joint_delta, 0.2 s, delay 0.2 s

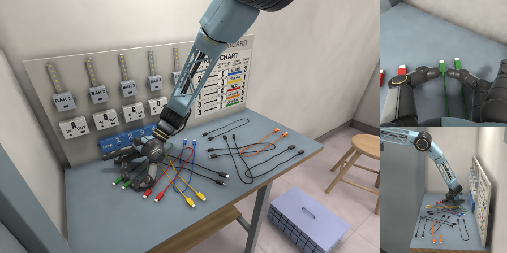R joints -15 93 14 60 49 50 -61, 658 481 10, -34 69 -63, 83 54 14, 13, tips 0 -20 158, 30 125 157, 0 16 160, -30 124 157. Torso joints 775. Camera 147 392 505, 83 -22 -51, -27 -96 -3

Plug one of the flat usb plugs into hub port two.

R502500502502500498495487t500505498i500496504m500491498r500496503
